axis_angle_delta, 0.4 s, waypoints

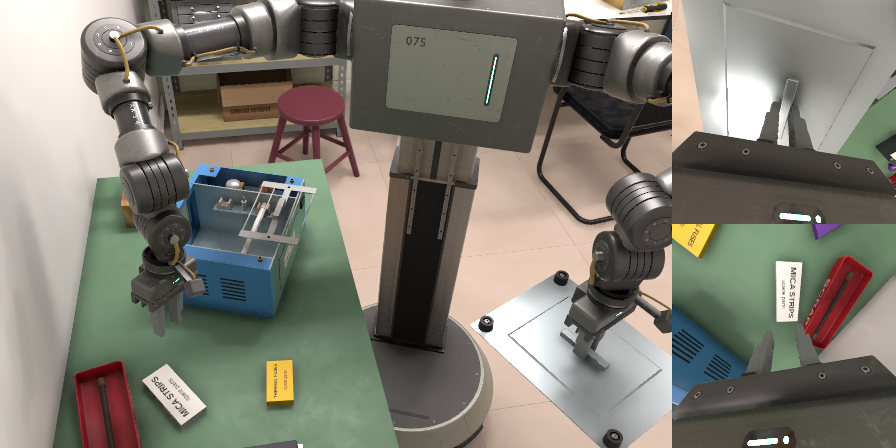R 544 -411 161, 16 -5 -98, 94 -31 17, 30. L 472 291 215, 0 0 -100, 73 -68 0, 14. Base. Camera 1180 16 1040, -73 -15 -67, -22 98 2

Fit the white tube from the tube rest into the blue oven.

right position: -8.4 5.3 3.2; rotation: 0.02 0.24 0.97 26.2
left position: 0.0 0.0 0.1; rotation: 0.12 -0.99 -0.04 0.1; gripper: 0.0
base: 0.0 0.0 0.0
